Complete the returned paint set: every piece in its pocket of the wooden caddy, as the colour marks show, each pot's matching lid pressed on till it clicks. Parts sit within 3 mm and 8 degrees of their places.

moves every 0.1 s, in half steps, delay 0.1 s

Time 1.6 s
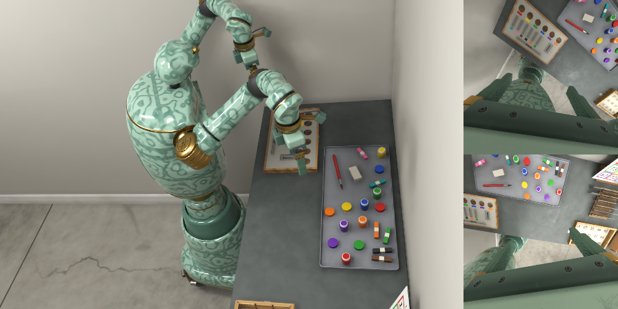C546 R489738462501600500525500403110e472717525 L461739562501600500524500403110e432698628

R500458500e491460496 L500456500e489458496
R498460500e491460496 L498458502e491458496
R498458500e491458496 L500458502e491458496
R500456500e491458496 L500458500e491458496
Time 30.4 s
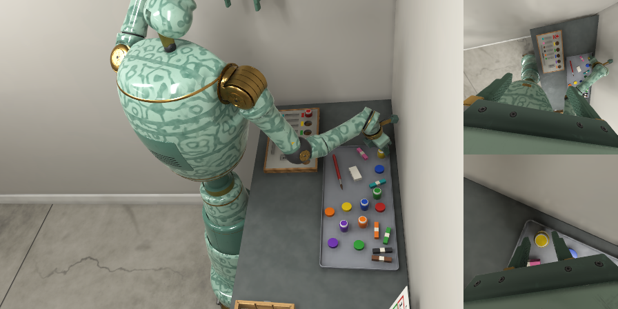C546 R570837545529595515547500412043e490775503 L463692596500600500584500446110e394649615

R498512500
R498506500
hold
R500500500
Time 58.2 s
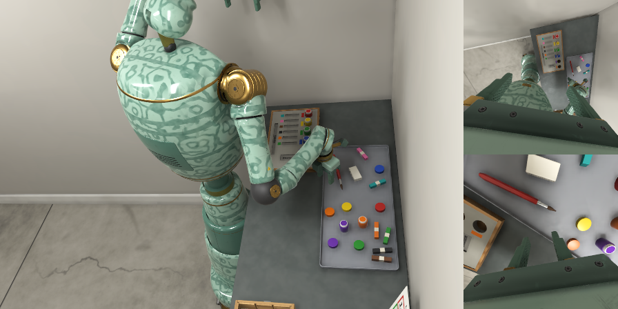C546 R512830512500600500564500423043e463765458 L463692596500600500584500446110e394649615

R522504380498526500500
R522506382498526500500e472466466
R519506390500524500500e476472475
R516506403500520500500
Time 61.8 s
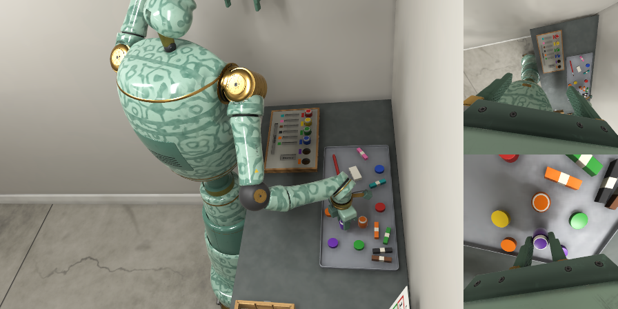C546 R520839467500600500535500406030e456754446 L463692596500600500584500446110e394649615

R491462537e499496496
R486472563e501506504
R480478584500498502500e503516515
R475484601
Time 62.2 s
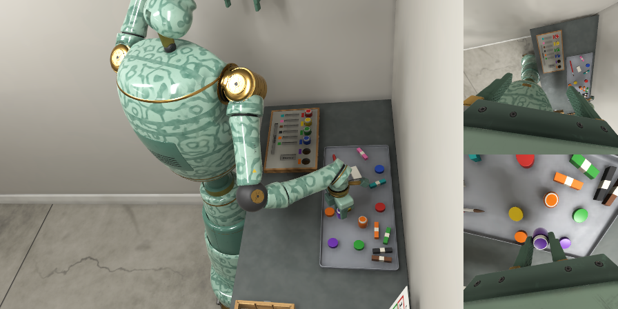C546 R519829473500600500535500406030e455753445 L463692596500600500584500446110e394649615

R473490613
R472492619
R473494621e514550554
R472496619500498500500e513554563
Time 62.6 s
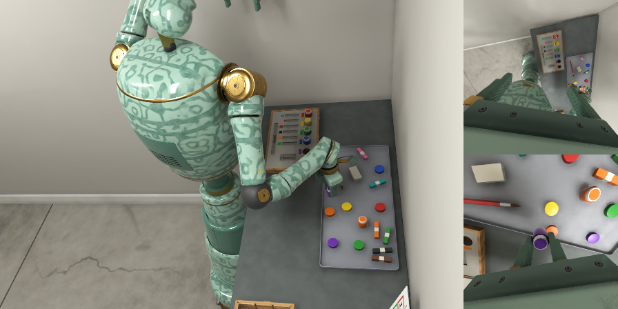C546 R514826494500600500535500406030e458760452 L463692596500600500584500446110e394649615

R471500621e513552572
R471500621e512550579
R472502619e506546589
R472504619502498500500e503542592
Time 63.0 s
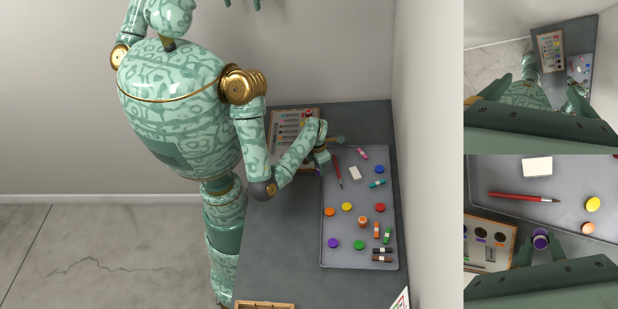C546 R508826520501600499536499407030e460771467 L463691596500600500584500446110e394649615

R472504617
R474506609500498498500
R478506596
R482508576
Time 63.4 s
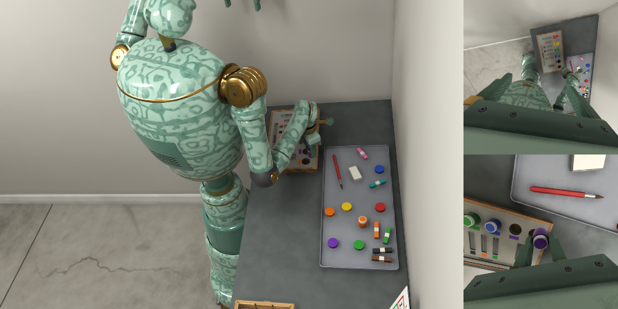C546 R502827547501600499537499407030e461778487 L463692597500600500584500446110e394649615

R485508558
R491510537
R494510521
R497510507
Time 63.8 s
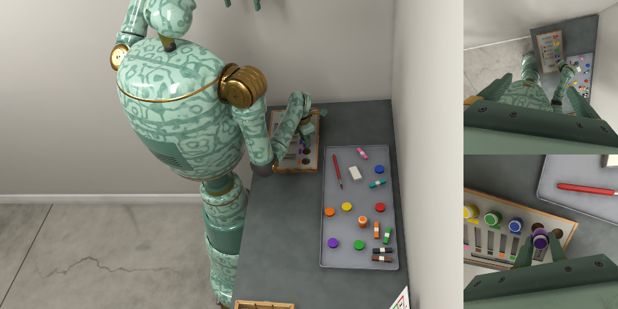C546 R499829560502600499537499407030e461780497 L463692597500600500584500446110e394649615

R500508502
hold
hold
hold
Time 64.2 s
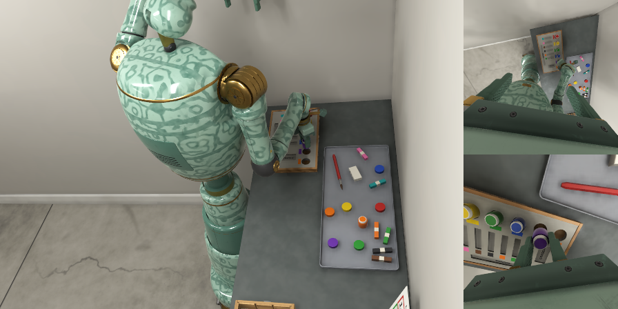C546 R499831561502600500537499407030e462780498 L463692597500600500584500446110e394649615

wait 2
R496514501
R494530501502500502500
R496532499
R498528500
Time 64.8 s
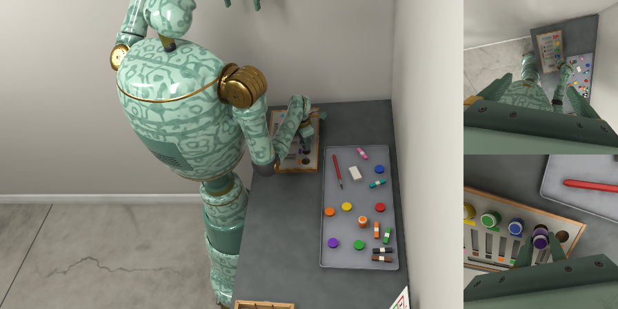C546 R498835561501600500537500407030e463780497 L463692597500600500584500446110e394649615

R498522500
R500520500
R500516500
R500514500
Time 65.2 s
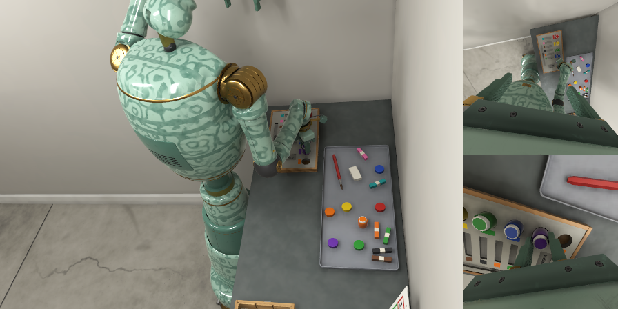C546 R498839561501600500537500407030e464780496 L463692596500600500584500446110e394649615

R498510500
R498506500
hold
hold
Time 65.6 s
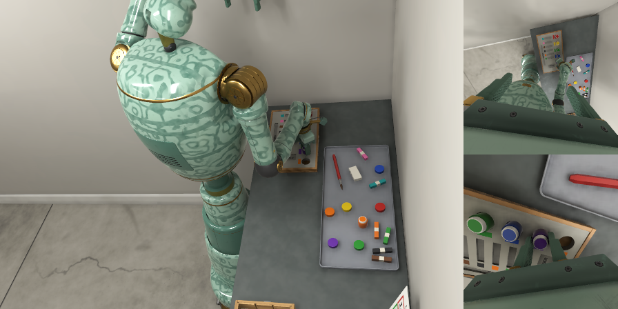C546 R498842561501600500537500407030e465780496 L463692596500600500584500446110e394649615

hold
R500500500500500500510
R500500500500500500509
hold
hold
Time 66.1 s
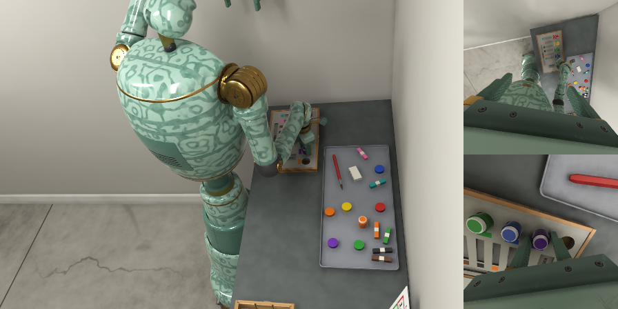C546 R498842561501600500537500407039e465780496 L463692596500600500584500446110e394649615

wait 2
R500492500
R500484500
R500476500e498500498
R501468496
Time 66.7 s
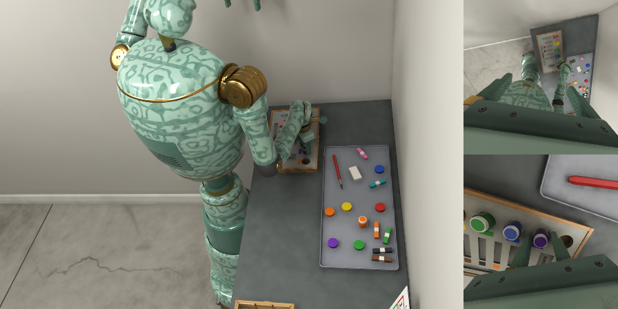C546 R498840561501600500537500407039e464780496 L463692596500600500584500446110e394649615

R508468481
R515472464500500500505
R526478440
R534482419
